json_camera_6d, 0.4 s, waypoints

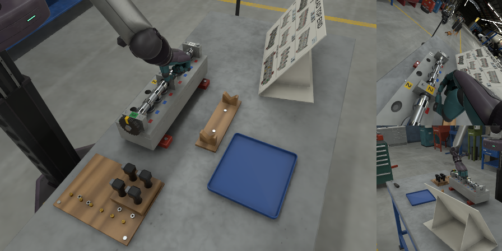R -46 -151 871, 6 62 78, 48 -70 53, 0, tips 18 36 107, 19 58 109, 6 44 74, -10 40 66, -22 39 59. Base. Camera 1568, -5 -64 -76
{"arm": {"position": [-0.046, -0.151, 0.871], "rotation": [-0.877, -0.338, 0.342, 0.476, -0.705, 0.526], "gripper": 0.000, "thumb": [0.018, 0.036, 0.107], "index": [0.019, 0.058, 0.109], "middle": [0.006, 0.044, 0.074], "ring": [-0.010, 0.040, 0.066], "little": [-0.022, 0.039, 0.059]}, "base": [0.000, 0.000, 0.000]}

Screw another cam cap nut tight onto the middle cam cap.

{"arm": {"position": [-0.046, -0.151, 0.871], "rotation": [-0.838, -0.389, 0.383, 0.542, -0.678, 0.497], "gripper": 0.000, "thumb": [0.021, 0.056, 0.093], "index": [0.023, 0.037, 0.093], "middle": [0.006, 0.044, 0.071], "ring": [-0.010, 0.040, 0.062], "little": [-0.021, 0.039, 0.056]}, "base": [0.000, 0.000, 0.000]}
